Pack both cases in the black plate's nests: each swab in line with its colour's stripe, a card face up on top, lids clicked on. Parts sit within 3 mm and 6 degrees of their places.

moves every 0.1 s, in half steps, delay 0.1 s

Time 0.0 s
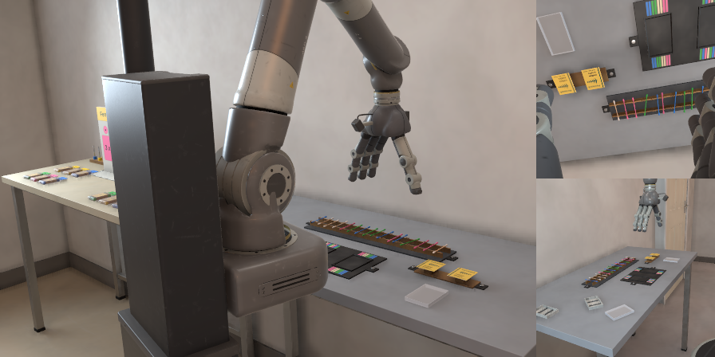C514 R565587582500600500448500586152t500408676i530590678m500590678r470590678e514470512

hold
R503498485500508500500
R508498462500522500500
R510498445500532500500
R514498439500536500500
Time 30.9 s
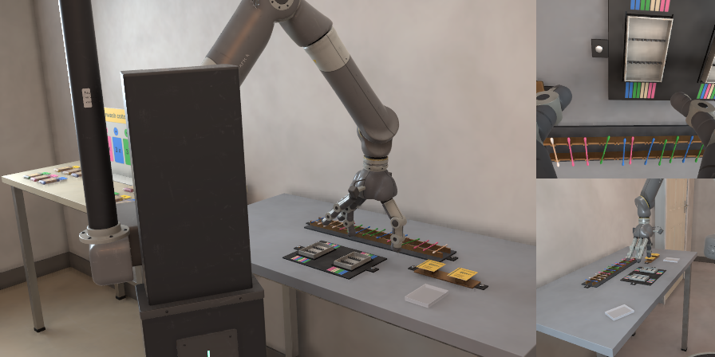C514 R559627595495600505430492571107t500429676i530624657m500559678r470621660e501483568

R547500505504500503500t500509499m500488498
R547500505504500503500t500509500m500488494
R547500505506500504500t500509500m500488488
R547500505506500504500t500510500m500487484
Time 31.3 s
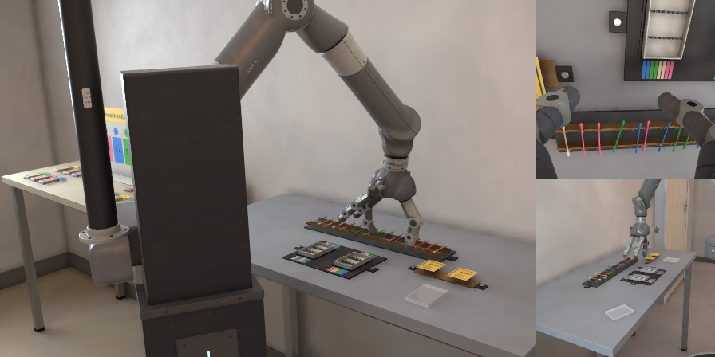C514 R569627597491599508430488570082t500438676i530624657m500544674r470621660e509488567

R547500503504500503500t500510500m500489489
R546500506504500503500t500510499m500489494
R547500505505500504500t500512492m500490499
R547500505505500504500t500512487m500487499
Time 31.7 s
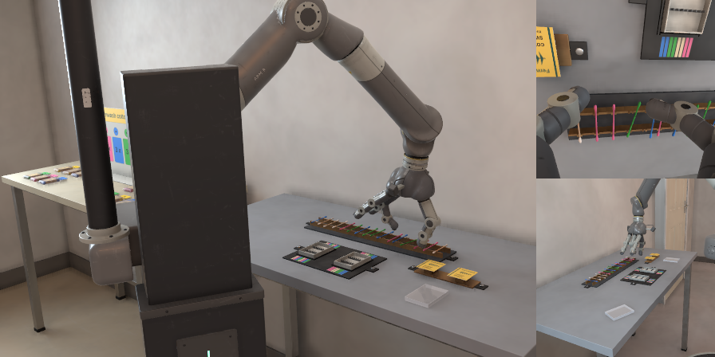C514 R580627598488599512430483570056t500450675i530624657m500529660r470621660e516494566

R547500505504500503500t500512484m500488500
R545500504505500502500t500511489m500495500
R545502504506500504500t500509494m500495500
R543504505t500507498m500496500
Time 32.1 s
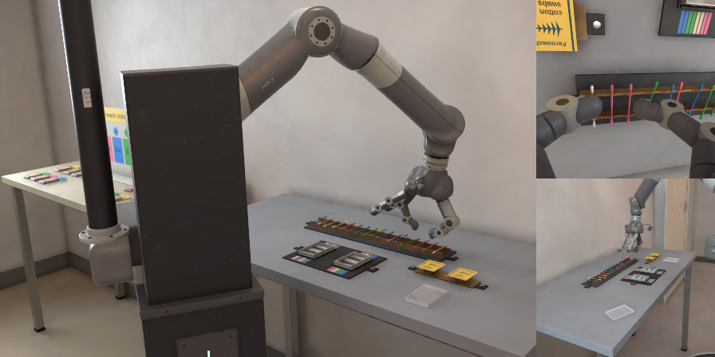C514 R590627599485598515431479569029t500466659i530624657m500518660r470621660e523501565

R540504504504500503500t500506500
R534506505504500503500
R530508502504500503500t500511500
R523512502t500502500m500498499r500503497
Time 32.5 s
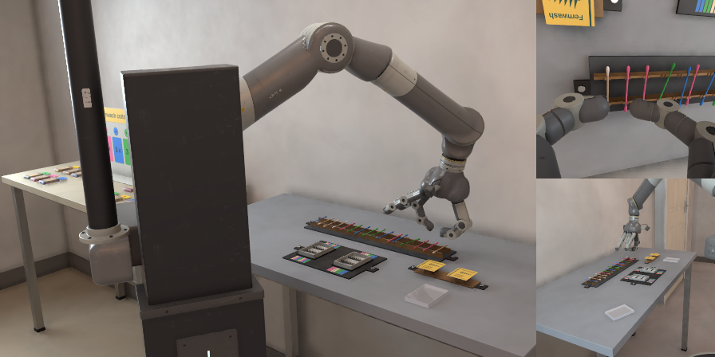C514 R599628600482597517431475568018t500472658i530624657m500514660r470621660e529510564

R516516501t500503499i500496504m500495498r500501499
R507516501t500505500i500501500m500501500r500504497
R503516501m500502501
R500518500t500506500
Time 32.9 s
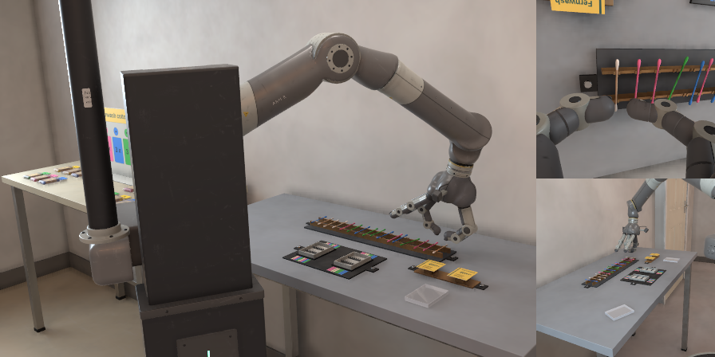C514 R602632600482597518431474568011t500478658i530624658m500512659r470622660e532515564

R500518500t500501500m500500499
R500514500t500502499i500499500m500496498r500497502
R500510500i500501499m500499500r500500499
R497506499t500503499i500500499m500497499r500498502
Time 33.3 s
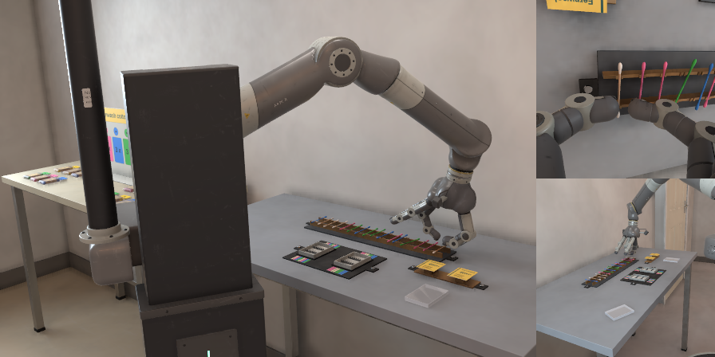C514 R602635600482597518431474568007t500481658i530621660m500512659r470622659e533517565

Rt500502500i500505496m500502501r500503498
R500500500
Rm500503501r500501499
R500502500i500504496
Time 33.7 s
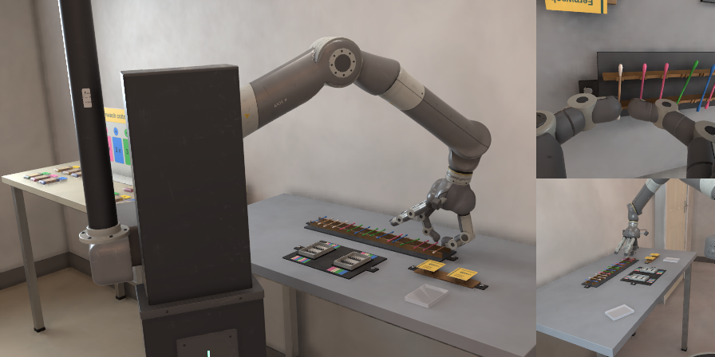C514 R602636600482597518431475568006t500483657i530622659m500513660r470625657e533517565

R499510498
R498520496501502502500
R499522498i500504496
R500518500
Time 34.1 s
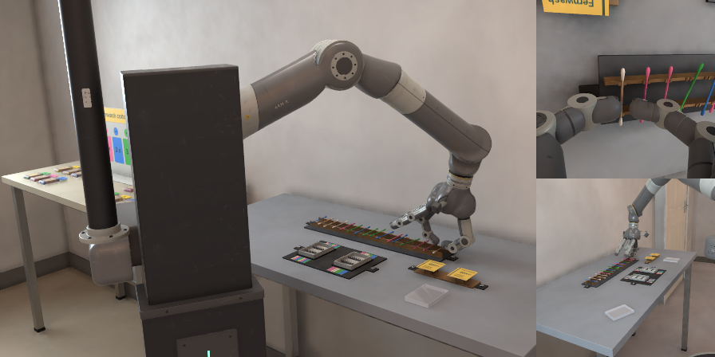C514 R602639600481596518432474569007t500484658i530622660m500514660r470625657e534519564

R500510500
hold
hold
Rt500504500i500503497m500496500
Rt500505500m500495500
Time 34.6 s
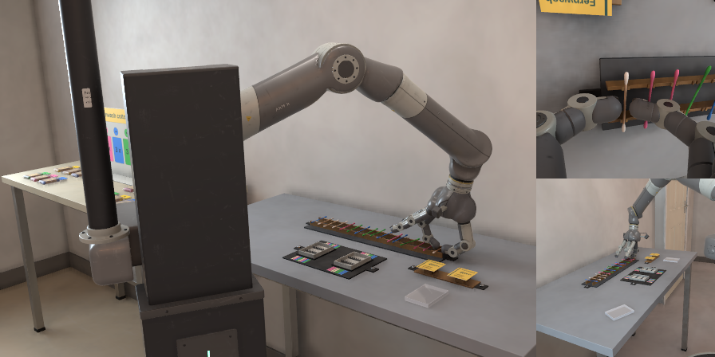C514 R602641600481596519432474569007t500484657i530622660m500514660r470625657e535521564

Rm500495500
Rt500504500m500495500
Rt500504500
Rt500500499i500503497m500498499r500499501
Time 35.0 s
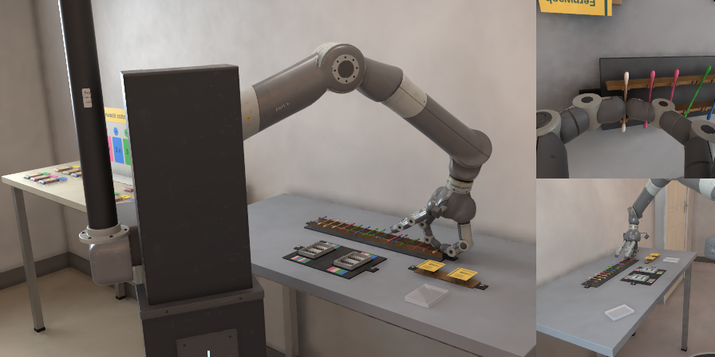C514 R602641600481596519432474569000t500488658i530621660m500509660r470625657e535521564

Rt500501499i500499500m500496497r500493506
Ri500497503
Rt500502499i500496503m500495498r500492506
R498498501i500498502r500492506
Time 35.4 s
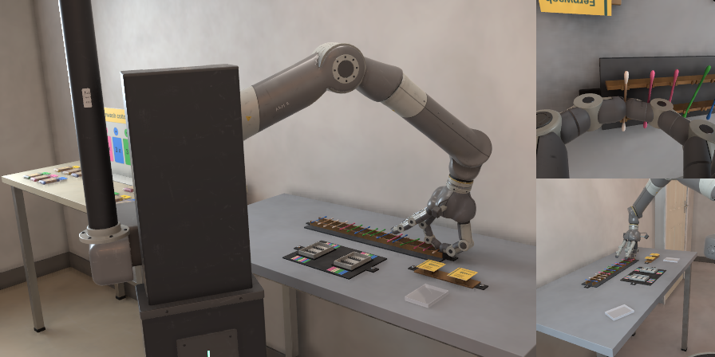C514 R602641600481596519432474569000t500489657i530617664m500508659r470620661e534520564

R498482501i500497502m500496499r500492506
R495466498t500502499i500496503m500498499r500492505
R471462497t500503499i500496503m500498499r500493504e476454501
R441472494i500496503r500495503e464438500
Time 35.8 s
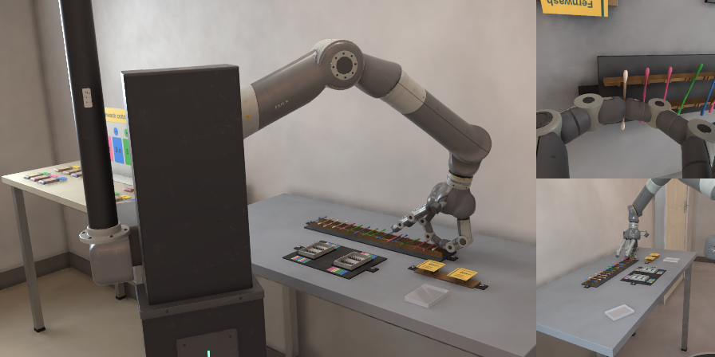C514 R601637600482597519432474569000t500489657i530614666m500506659r470611668e533518564

R415486492i500498501r500496502e459430494
R401494490501500502500e456432489
R393498490e456438489
R393500490502500504500i500497501m500497499e456444489
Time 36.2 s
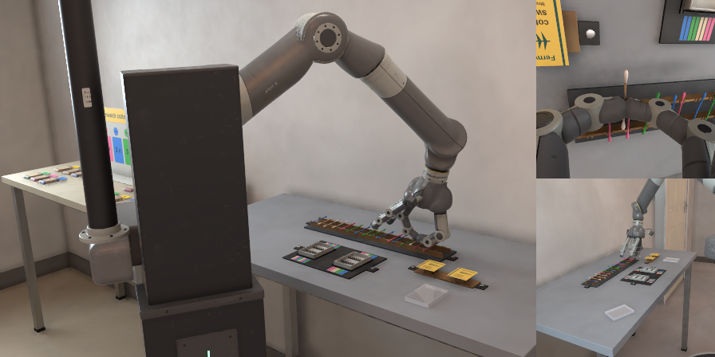C514 R584633598482596519432474569000t500490657i530610669m500506659r470604671e524503563

R393500490
R393500488i500495503
R398502490502500504500
R408506491
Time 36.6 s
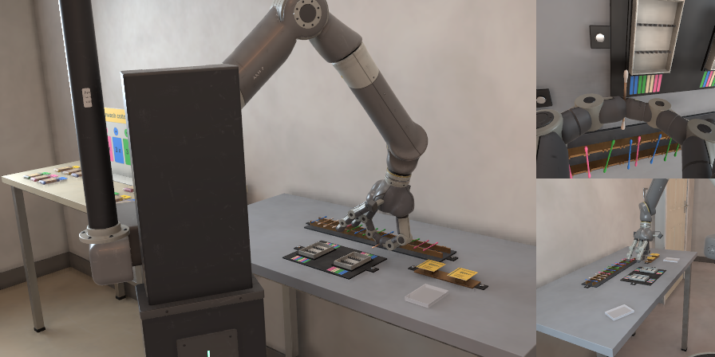C514 R560633596481596520433472568000t500490658i530606670m500506660r470604671e514491560

R433516492
R458524497
R481518498t500501500m500499500
Rt500499500i500501500m500501500
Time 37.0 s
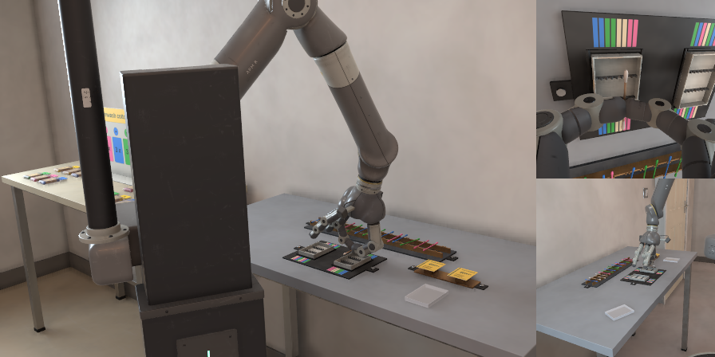C514 R544637594480596521433471568000t500490658i530604672m500506660r470604671e510487559

Rt500498500m500502500
Rt500496500m500504500
R500500500t500494500i500502498m500507500r500503499
Rt500493500i500510493m500509500r500511493
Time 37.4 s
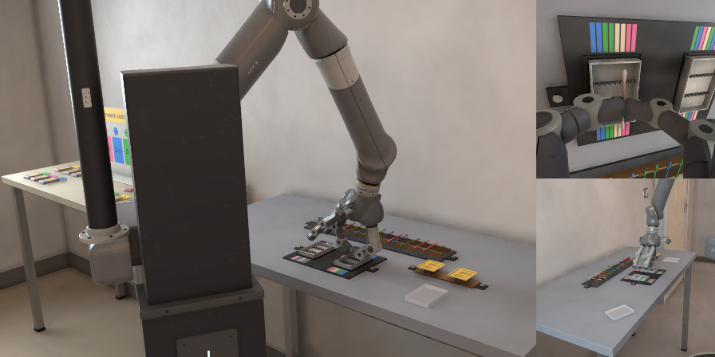C514 R544637594480596521433471568000t500488658i530606672m500508660r470604671e510487559

Ri500512491r500514491
Ri500514490r500514490
Rt500498500i500510492r500511492
Ri500507494
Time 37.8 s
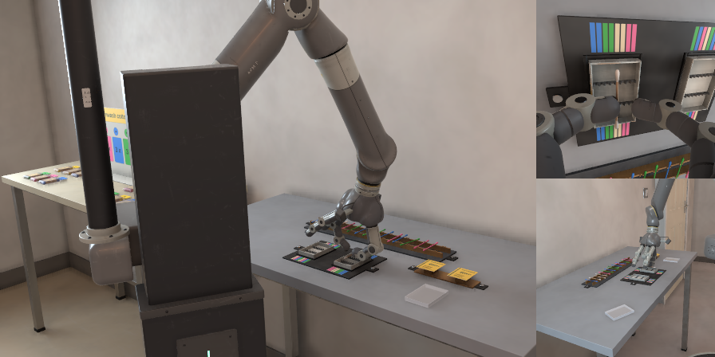C514 R544637594480596521433471568011t500482658i530617663m500516660r470617663e511487559

Rr500503497
Rr500501499
Ri500503497
Rr500501499
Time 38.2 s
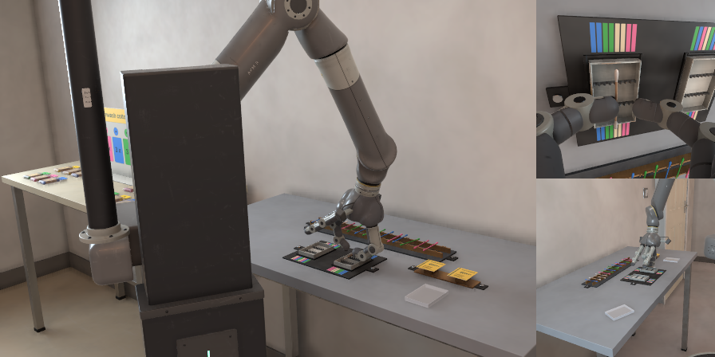C514 R544637594480596521433471568013t500481658i530620661m500517660r470624658e511487559

hold
R497504504495500494500i500503497
R495506507487500489500
R495506507486500485500i500503497
R496506505486498485500i500503497
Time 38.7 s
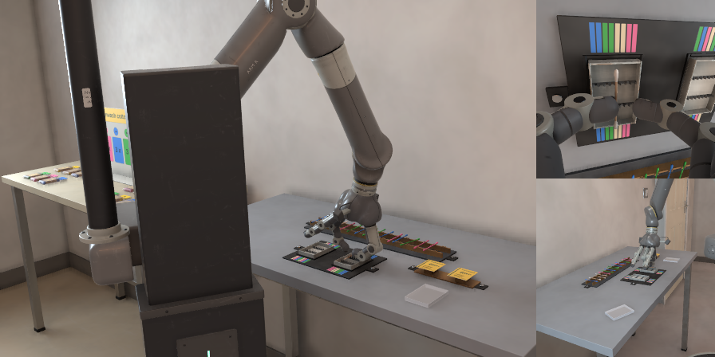C514 R543638595484597517432477570013t500481658i530618663m500517660r470624657e508486562

R498504501486500485500
R498504501486500487500i500505496
R498504501487500489500
R500502500490500489500i500505496
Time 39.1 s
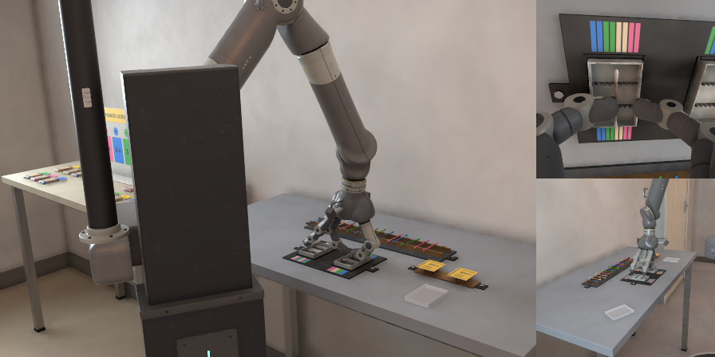C514 R543639595494600506430491571013t500481658i530616664m500517660r470624657e502485571

Ri500505496
R498500501497500499500i500504496
hold
Ri500504496
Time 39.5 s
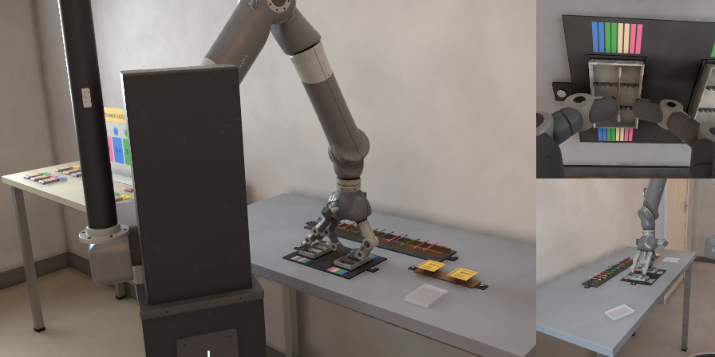C514 R543640595499600502430498571013t500481658i530622660m500517660r470624657e499484575

R502496499
R512480501501500502500
R530464505504500503500t500503500i500504497m500497500
R559470510506500504500t500502500i500503498m500497499r500499501
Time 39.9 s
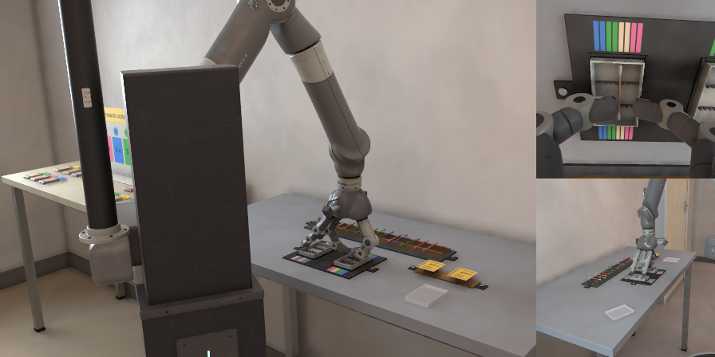C514 R544638595498600502430498571013t500481658i530621660m500517660r470624657e499484575

R586484514508500507500t500503500i500503497m500497500r500501500
R603496517508500512500t500501499i500501499m500498499r500499501
R608498517510498511500t500501500m500500501r500500499
R606500518512500510500i500501499m500498499r500499501
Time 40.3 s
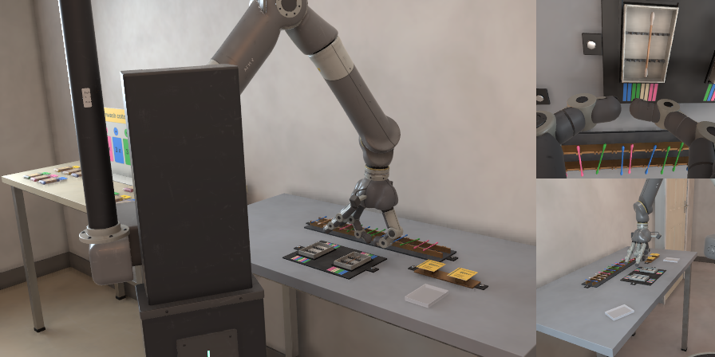C514 R561633598493600507430490571007t500483657i530623659m500514660r470625657e507488571

R606500518511500508500t500499501i500502498m500500501r500502498
R606500518511500508500t500500501i500503497r500505496e562570497
R599502517511500508500r500503497e559576497
R576510513507500505500
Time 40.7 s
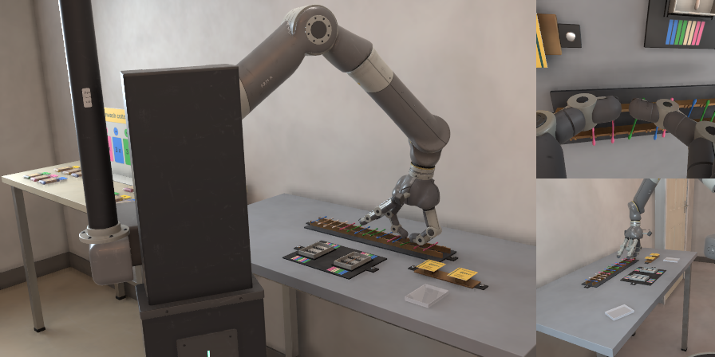C514 R585633602485598514431479569007t500483658i530622660m500514660r470622659e522503569

R549516508505500502500i500504496
R523512506
hold
hold
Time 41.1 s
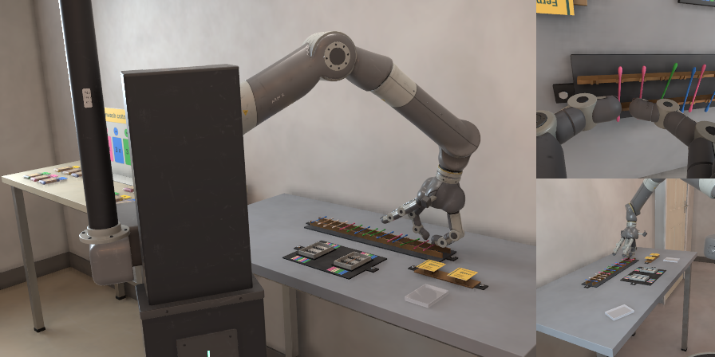C514 R597636605481597518432474568007t500483658i530622659m500514660r470625657e530515569

R498498501500500500500
hold
R500500500
R499502498
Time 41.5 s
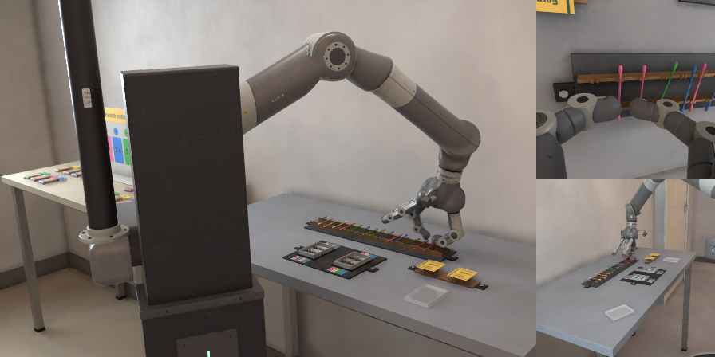C514 R597636605481597518431474568007t500483658i530622659m500514660r470625657e530515569

R500510500
R500520500
R500524500500502500500
R500520500
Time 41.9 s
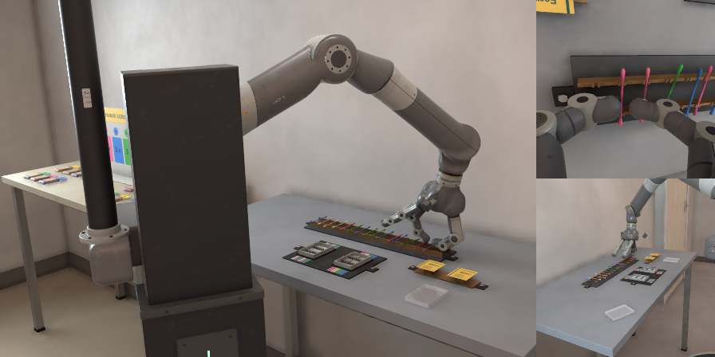C514 R597639604481597518432474568007t500483658i530622659m500514660r470625657e531516569

hold
R498502501
Rt500505500i500503497m500495500
R500500500
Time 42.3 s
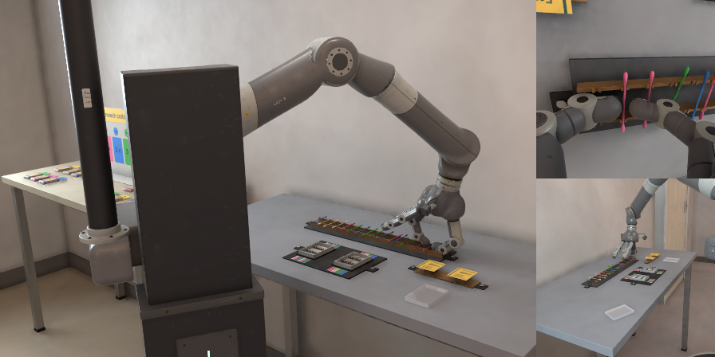C514 R597641605482597518432474569007t500483658i530622659m500514660r470625657e532517569

Rt500505500m500494500
Rt500505500i500503497
Rt500501499i500503498m500498499r500499501
Rt500502498i500499500m500496497r500494505
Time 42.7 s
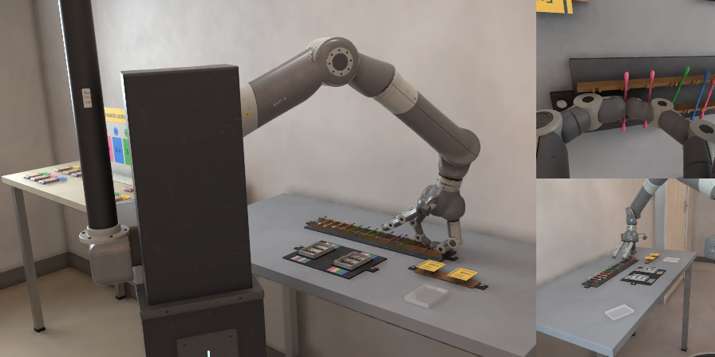C514 R597641605482597518432474569000t500489659i530621660m500509661r470625657e532517569

Ri500496503r500493506
Rt500502498i500492506m500495497r500492506
Ri500492506r500492506
R500498500t500502499i500492506m500496499r500492506
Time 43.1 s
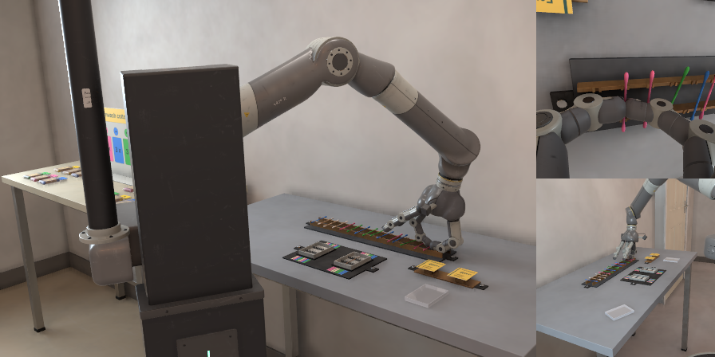C514 R597641605482597518432474569000t500489657i530616664m500507659r470617663e532517569

R500484500i500492505r500492505
R495466498i500492505r500492505
R471464497t500502499i500494504r500493504
R444472493i500496502
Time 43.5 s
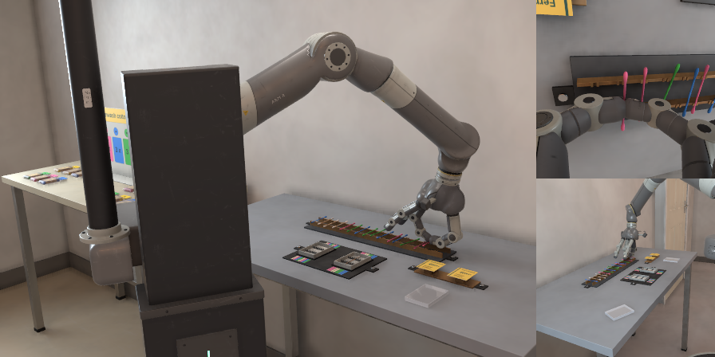C514 R596636604482597518432474569000t500489657i530607670m500506659r470607670e530515568

R420484489501500502500
R405494486
R399500482501500502500
R397500483502500504500
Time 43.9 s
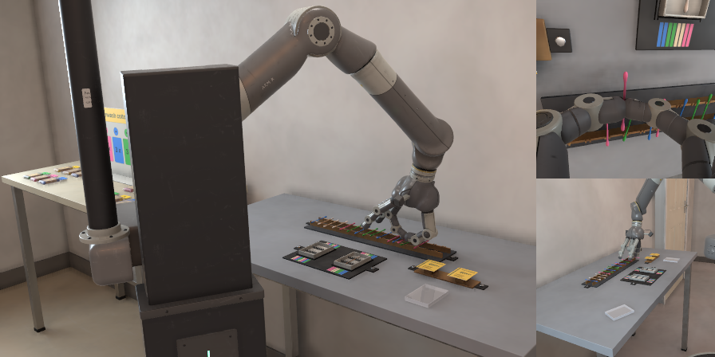C514 R577633602482596519432473569000t500489657i530604672m500506659r470604671e522501566

R395498484
R398500485
R402502485501500502500
R412506487502500504500
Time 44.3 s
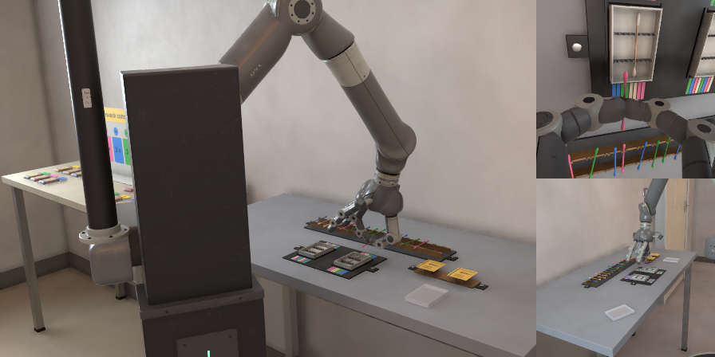C514 R554633598481596520433472568000t500489657i530604671m500506659r470604671e512490562

R435516488
R461524493
R483518498t500501500m500499500
Rt500499500m500501500
